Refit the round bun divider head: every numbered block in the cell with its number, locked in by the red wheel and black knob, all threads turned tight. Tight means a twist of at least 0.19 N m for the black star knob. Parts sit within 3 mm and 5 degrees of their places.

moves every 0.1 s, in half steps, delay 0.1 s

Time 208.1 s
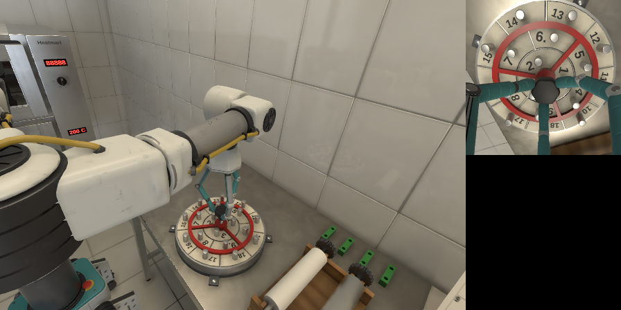C530 R497610363500600500599500484030t500481699i520512699m481512699e451535286

R498500501
R498504501
R498506501
R497508499
R497510499
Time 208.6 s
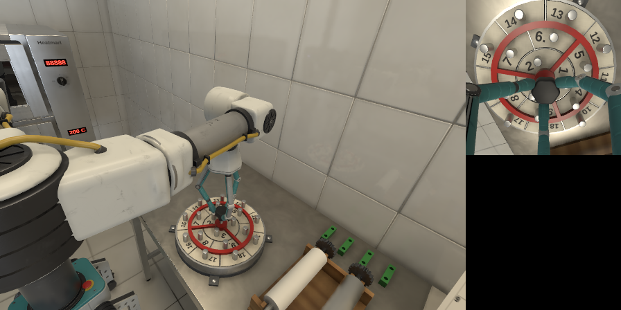C530 R497610363500600500599500484030t500481699i520512699m481512699e451535286

R497512499
R497512499
hold
hold
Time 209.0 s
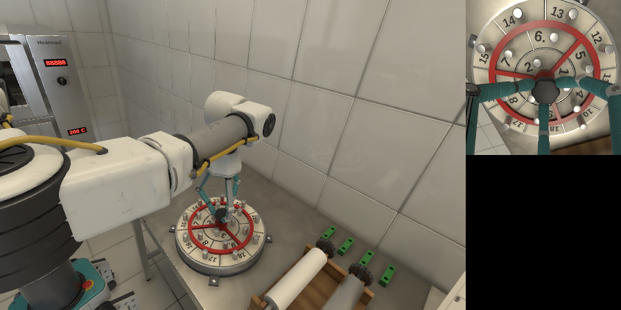C530 R497613363500600500599500484030t500481699i520512699m481512699e451535286

hold
R497500499502506499500t500514496i478488493m522490493
R497500499502514499500t500516495i475487491m525489491
R498500501500534500500m525488491
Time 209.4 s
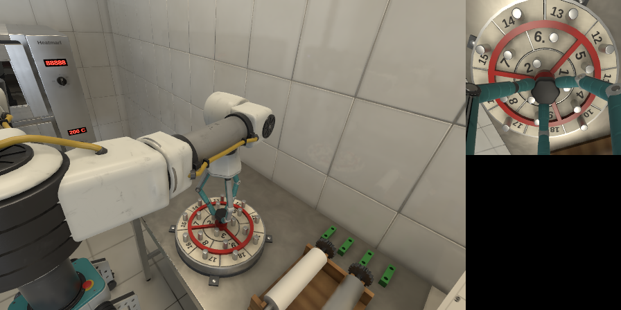C530 R497613363500600500599500483030t500481699i520512699m481512699e451535286

R497500502500556500500i474487490
R498500504500588500500t500516495i474488491
R499500503500614500500
R499500503500632500500
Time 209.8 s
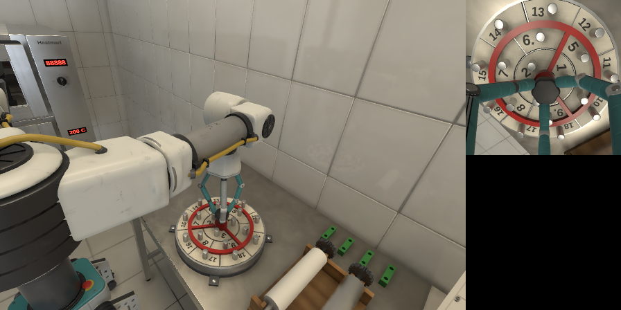C530 R497613363500600500587500451030t500482699i521512699m482513699e451535286

R499500503500640500500
R501500502500644500500
R501500502500644500500
R500500500500646500500e503504501
